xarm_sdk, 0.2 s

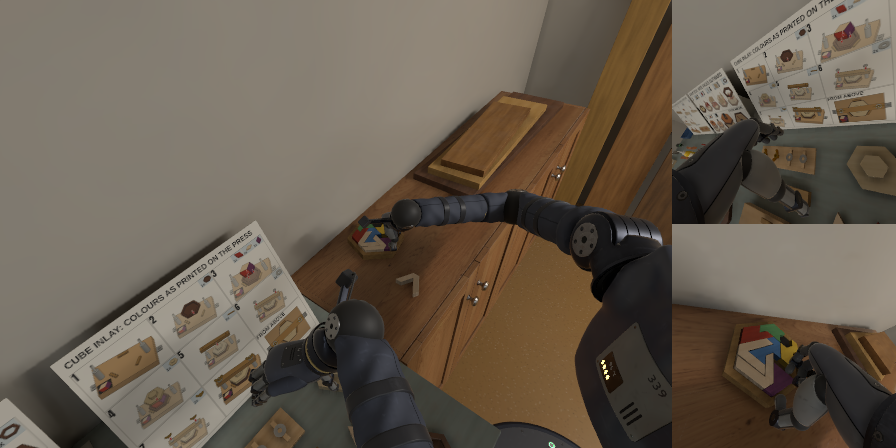R 452 -519 867, 0 0 -100, 20 -98 0, 20, tips 16 22 107, 17 71 108, 7 44 74, -10 40 65, -21 39 59. L 611 7 1055, 0 0 -100, -100 0 0, 96, tips 15 12 123, 21 -106 124, 4 -106 125, -13 -107 122, -28 -104 102. Camera 472 272 1651, 13 -74 -66, -99 -10 -8
right.set_servo_cartesian([452.5, -519.4, 867.0, 179.9, -0.1, 11.6])
right.set_gripper_position(179)
right.move_thumb(16.4, 22.3, 106.9)
right.move_index(16.6, 71.4, 108.3)
right.move_middle(6.6, 43.6, 74.0)
right.move_ring(-9.7, 40.3, 65.4)
right.move_little(-21.2, 38.7, 59.1)
left.set_servo_cartesian([610.6, 7.4, 1055.1, 180.0, 0.0, -90.0])
left.set_gripper_position(850)
left.move_thumb(15.1, 12.0, 123.1)
left.move_index(21.1, -105.7, 124.2)
left.move_middle(4.0, -106.2, 125.3)
left.move_ring(-12.5, -106.9, 121.6)
left.move_little(-28.1, -104.4, 102.2)

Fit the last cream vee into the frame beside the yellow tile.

right.set_servo_cartesian([441.4, -500.1, 867.8, 179.9, -0.1, 23.1])
right.set_gripper_position(136)
right.move_thumb(17.4, 23.3, 105.9)
right.move_index(16.9, 67.0, 107.6)
right.move_middle(6.6, 43.9, 74.6)
right.move_ring(-9.8, 40.6, 66.1)
right.move_little(-21.0, 38.8, 59.6)
left.set_servo_cartesian([610.4, 6.9, 1055.2, 180.0, 0.0, -90.0])
